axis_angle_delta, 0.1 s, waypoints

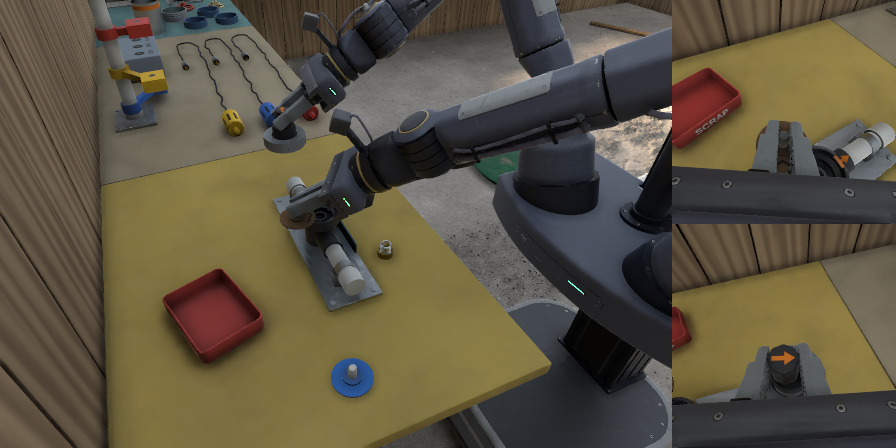R 571 -327 166, 79 -14 -60, -18 -98 0, 27. L 604 -141 113, 69 -45 -56, -55 -83 -1, 10. Base. Camera 746 397 544, -27 -71 -65, -93 37 -2

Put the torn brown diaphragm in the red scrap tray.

right position: 0.0 0.0 0.0; rotation: -0.09 0.00 1.00 0.5; gripper: 1.8
left position: 5.1 2.4 -0.7; rotation: -0.02 -0.04 1.00 4.0; gripper: 0.6
base: 0.0 0.0 0.0
